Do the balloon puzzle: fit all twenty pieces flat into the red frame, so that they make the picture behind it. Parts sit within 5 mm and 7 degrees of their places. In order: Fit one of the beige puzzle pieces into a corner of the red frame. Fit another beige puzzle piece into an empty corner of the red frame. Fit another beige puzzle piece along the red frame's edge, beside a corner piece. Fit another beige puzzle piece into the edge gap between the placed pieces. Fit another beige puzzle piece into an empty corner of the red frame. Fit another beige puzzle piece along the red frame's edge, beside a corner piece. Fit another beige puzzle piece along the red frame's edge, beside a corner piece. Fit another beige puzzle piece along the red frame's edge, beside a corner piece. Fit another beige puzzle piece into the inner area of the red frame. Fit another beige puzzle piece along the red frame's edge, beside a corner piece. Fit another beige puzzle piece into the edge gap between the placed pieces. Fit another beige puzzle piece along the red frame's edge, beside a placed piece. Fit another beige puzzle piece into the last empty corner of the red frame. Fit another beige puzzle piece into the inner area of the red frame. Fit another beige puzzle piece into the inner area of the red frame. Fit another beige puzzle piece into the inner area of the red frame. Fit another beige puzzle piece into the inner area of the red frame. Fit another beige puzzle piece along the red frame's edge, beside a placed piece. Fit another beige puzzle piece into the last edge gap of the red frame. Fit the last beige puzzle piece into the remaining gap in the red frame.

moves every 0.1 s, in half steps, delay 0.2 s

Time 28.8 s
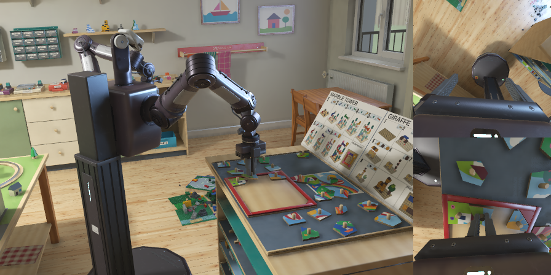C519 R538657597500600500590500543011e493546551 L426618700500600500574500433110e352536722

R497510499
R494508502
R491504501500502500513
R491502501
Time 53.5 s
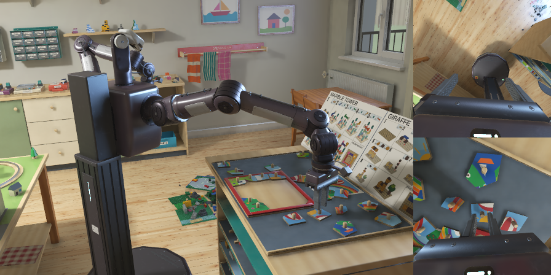C519 R586657526500600500422500438024e516568557 L426618700500600500574500433110e352536722

R496512500
R494524502500500500495
R496522500
R497510499
R496502500
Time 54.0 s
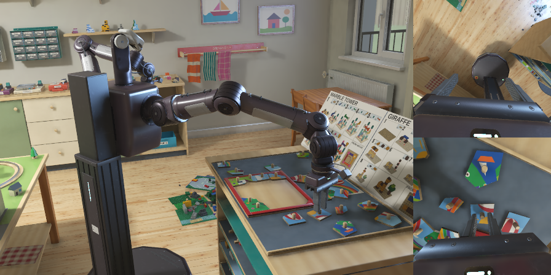C519 R586660526500600500422500438024e516571557 L426618700500600500574500433110e352536722

hold
hold
R497498499500500500481
hold
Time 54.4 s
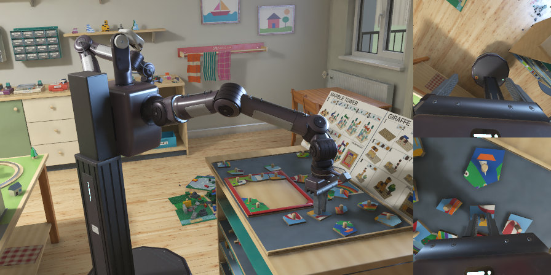C519 R586661526500600500422500438019e516571556 L426618700500600500574500433110e352536722

hold
hold
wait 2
R496478500
R496458505
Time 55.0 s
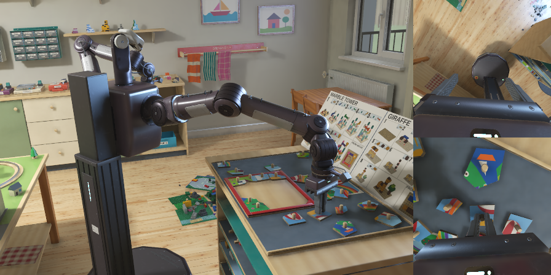C519 R586661526500600500422500438011e516571557 L426618700500600500574500433110e352536722

R488452526500504500500
R477460550500508500500
R468472577500514500500
R461484599500518500500
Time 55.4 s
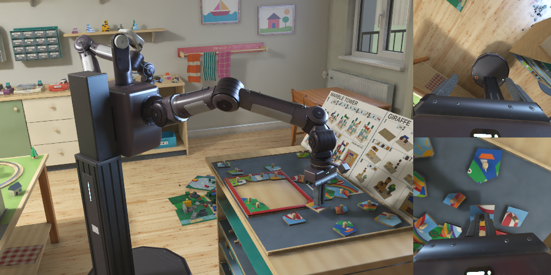C519 R584653532500600500420500440011e512564555 L426618700500600500574500433110e352536722

R459492611500518500500
R458496617503520501500
R457500618503520501500
R457498615500520500500
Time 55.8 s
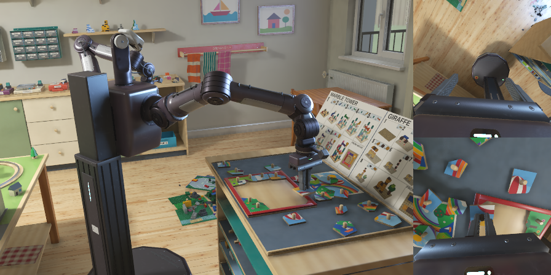C519 R576651556500600500412500452011e504559550 L426618700500600500574500433110e352536722

R462498607500518500500e503498505
R466500595501516502500e509492513
R472506572501514502500
R482512547502510499500
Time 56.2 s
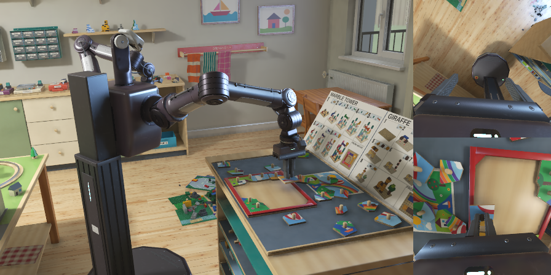C519 R568651579500600499406500465011e504558550 L426618700500600500574500433110e352536722

R490520521502504499500
R494522506
R498516501
R497510499
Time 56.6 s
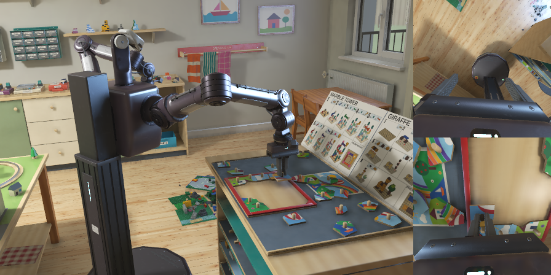C519 R566655586500600500405500469011e505561550 L426618700500600500574500433110e352536722

R497504499
hold
hold
hold
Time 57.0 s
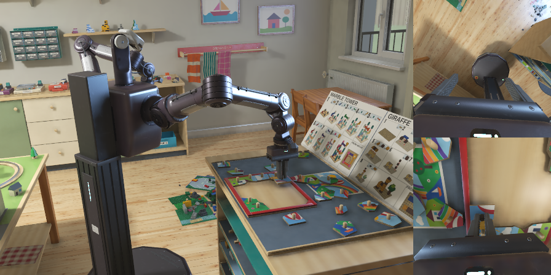C519 R566657586500600500405500469011e506562550 L426618700500600500574500433110e352536722

R497502499
R497504499
R497508499
R497510499
R498508501
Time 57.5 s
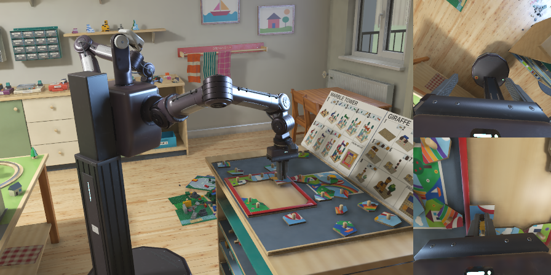C519 R566658586500600500405500469011e506562550 L426618700500600500574500433110e352536722

R499504506500502500513
hold
R498500501500500500500
hold
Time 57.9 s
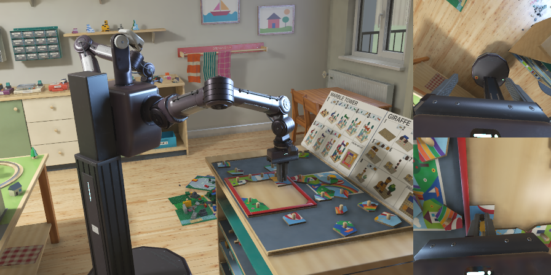C519 R566660586500600500405500470011e507563550 L426618700500600500574500433110e352536722

R497498499
hold
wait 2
R497478499
R499458503
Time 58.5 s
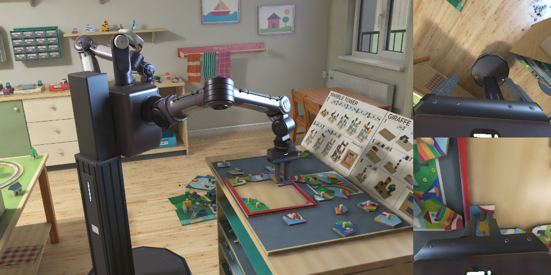C519 R566660586500600500405500470024e507563550 L426618700500600500574500433110e352536722

R510460522500498500500e508478521
R524474544500496500500e529488538
R535488563500494500500e546510546
R541496571500494500500e550510556
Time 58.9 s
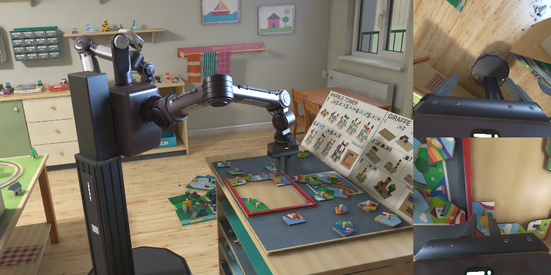C519 R568653590500600500405500469024e509560554 L426618700500600500574500433110e352536722

R543498575500496500500e546490575
R546494580499494498500e539468598
R547494589501492497500e535468611
R552492600502492499500
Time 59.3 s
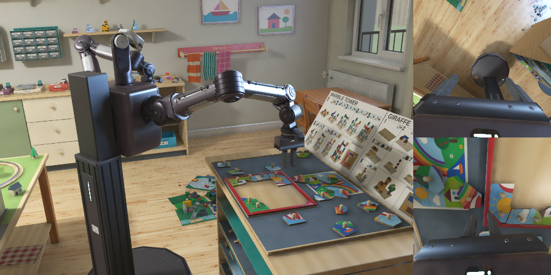C519 R578652605500600500406500465024e519558570 L426619700500600500574500433110e352536722

R558492605500492500500
R557492601500492500500
R551492591502492499500
R538492571502494499500
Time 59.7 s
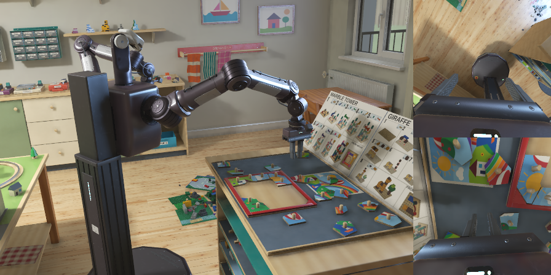C519 R591651628500600499409499459024e525557598 L426618700500600500574500433110e352536722

R524492549502496499500
R512494523
R503496505
hold
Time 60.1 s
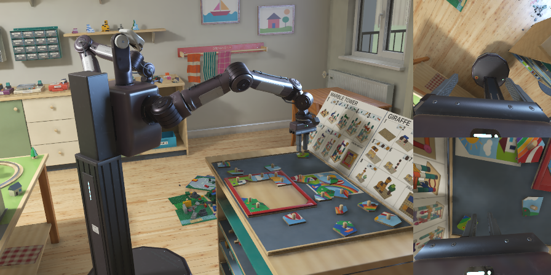C519 R599650642499600500410500456024e527562612 L426618700500600500574500433110e352536722

hold
hold
hold
B502501500
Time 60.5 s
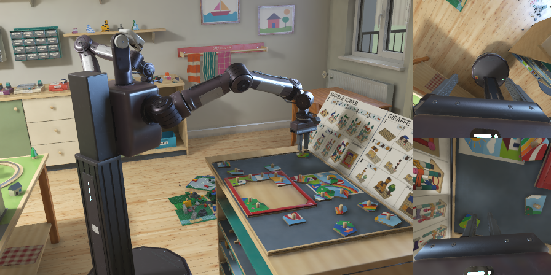C519 R599650642500600500410500456024e527563612 L426618700500600500574500433110e352536722

B510506499
B522512498
B532517497
B533518497
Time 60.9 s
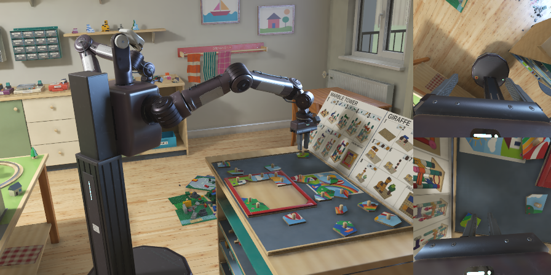C519 R600650645500600501410500456024e528563616 L427618704500600501574500433110e353536727

B527514498
B515508499
hold
hold
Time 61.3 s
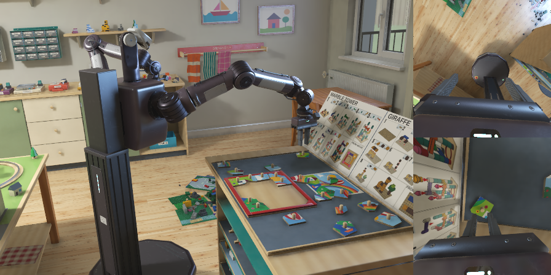C519 R604650659500600499410500456024e531562628 L431619720500600499574500433110e357536741

hold
hold
hold
hold
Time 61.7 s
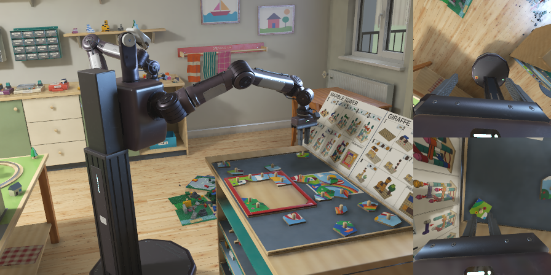C519 R603650656500600501410500457024e531562627 L431618717500600500574500432110e357536740

hold
hold
hold
R497500499
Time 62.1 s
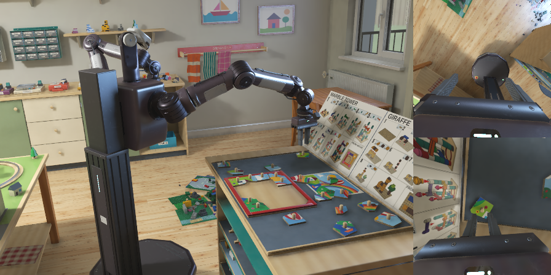C519 R604650657500600500410500456024e531562628 L431618717500600500574500432110e357536740

R498514501
R498526501
R496526498
R496520498
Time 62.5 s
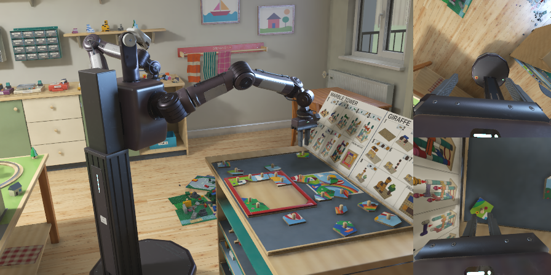C519 R604653657500600500410500456024e532564628 L431618718500600500574500432110e357536740

R497512499
R497506499
hold
hold
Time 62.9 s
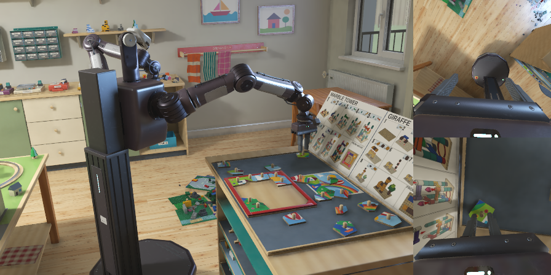C519 R604657657500600500410500456024e532566627 L431618718500600500574500432110e357536740

hold
R497512499
R497524502499500498495
R497520502
R498510501500500500500
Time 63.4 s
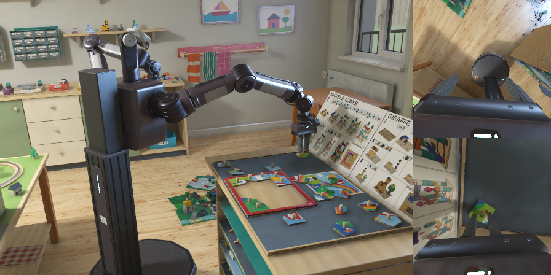C519 R604659657500600500410500457024e533567628 L431618718500600500574500432110e357536740

R497504499
hold
hold
R497496499500500500481
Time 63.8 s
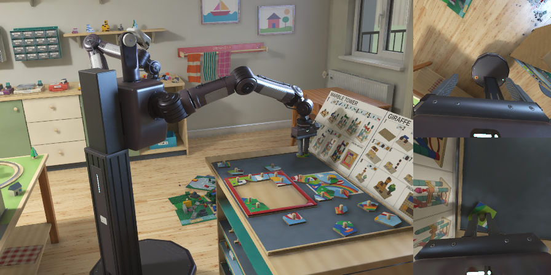C519 R604662657500600500410500457019e533568628 L431618718500600500574500432110e357536740

hold
R497498499
hold
hold
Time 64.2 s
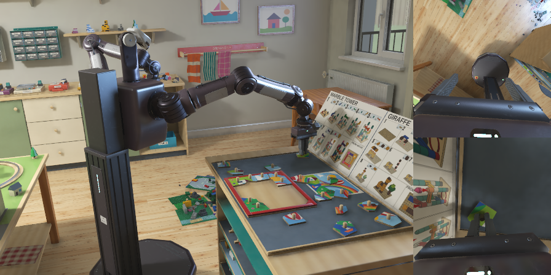C519 R604662657500600500410500456011e533568628 L431618718500600500574500432110e357536740

hold
R497476499
R493456497500502500500
R479452482500508500500
R462460463500514500500
R444472438500522500500
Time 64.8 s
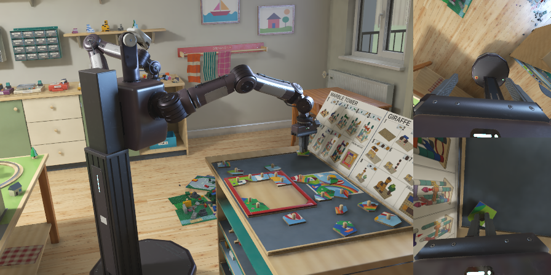C519 R603656657500600500409500458011e532563625 L431618718500600500574500432110e357536740

R430484424500530500500
R421492417500534500500
R418496417498534501500
R426498424498530501500
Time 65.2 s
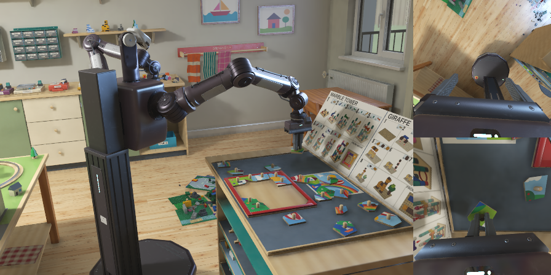C519 R591651643501600500403501475011e527557601 L431618717500600500574500432110e357536740

R435498432498526501500
R439498437498526501500e465518423
R440498439498526501500e457494440
R441498438498524501500e448466455
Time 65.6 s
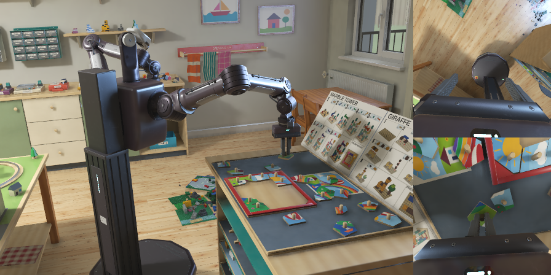C519 R575651628501600500400501497011e519561578 L431618717500600500574500432110e357536740

R435496432500526500500e436454460
R427498423500530500500e424460456
R421498417500532500500e416466454
R418498412500534500500e410474455
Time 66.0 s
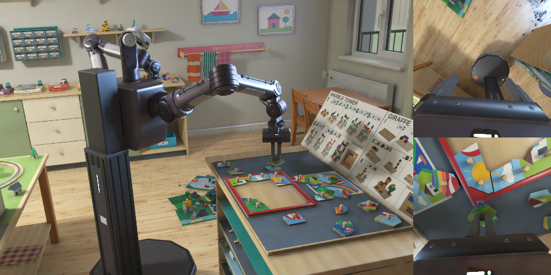C519 R562651614501600500401501517011e505553568 L431619718500600500574500432110e357536740

R418498412501534502500e407482458
R416500413499534503500e403484467
R420498418498534501500e402502465
R426498424498532501500e407528458
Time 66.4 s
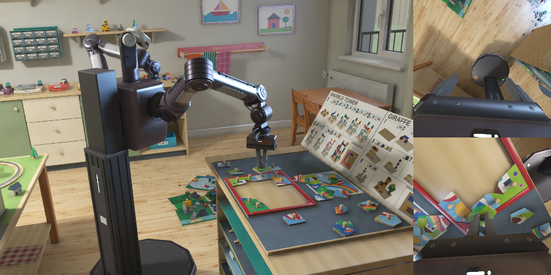C519 R544651595501600501409500542011e483548558 L431618717500600500574500432110e357536740

R438502435500526500500e421526470
R455510452500518500500e445516485
R472516471498510501500e472516489
R487520487498504501500e495516492
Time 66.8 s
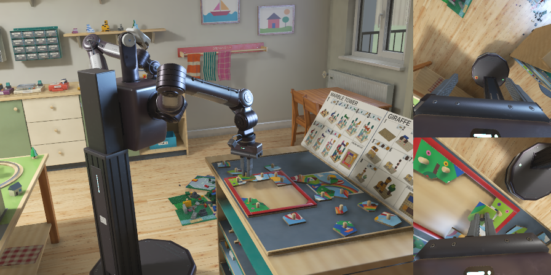C519 R529652579501600500421500561011e465553552 L431618717500600500574500432110e357536740

R496518498
R498514501
R497508499
hold
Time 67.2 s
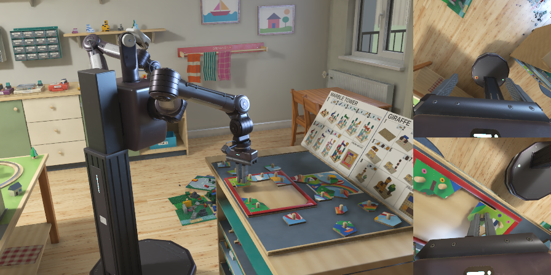C519 R527656577500600500422500563011e465555551 L431618717500600500574500432110e357536740

R497500499
hold
hold
hold
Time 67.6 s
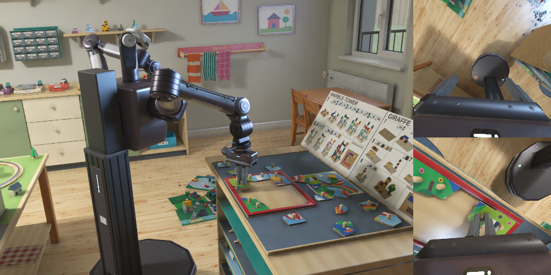C519 R527657577500600500422500563011e465556551 L431618717500600500574500432110e357536740

R498502501
R498504501
R497508499
R497510499
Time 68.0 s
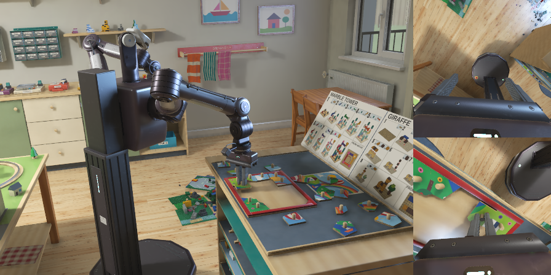C519 R527658577500600500422500563011e466556551 L431618717500600500574500432110e357536740

R494510502
R492506503500500500513
hold
hold
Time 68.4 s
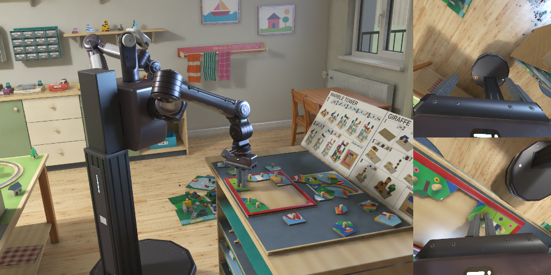C519 R527660577500600500422500563011e466556550 L431618717500600500574500432110e357536740

hold
hold
hold
hold
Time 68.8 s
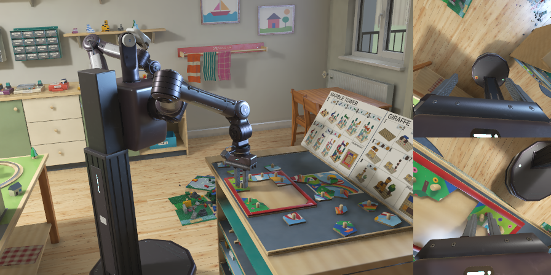C519 R526660577500600500422500563024e466556550 L431618717500600500574500432110e357536740

hold
R498478501
R496460505
R494466528500494500500
R495484555500488500500
R495494589500480500500
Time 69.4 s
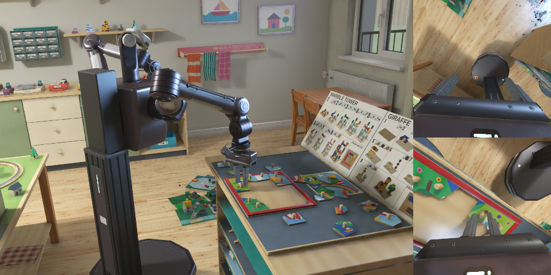C519 R526655578500600500422500563024e464555551 L431618717500600500574500432110e357536740

R493498616500474500500
R492500629500472500500
R491500624502472499500
R493498593502478499500e582510524
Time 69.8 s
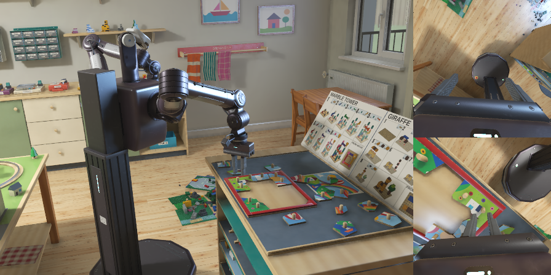C519 R525654600500600499413500549024e480558552 L431618717500600500574500432110e357536740

R493500556500488500500e556502521
R495508525
R497514507502498499500
R499512498
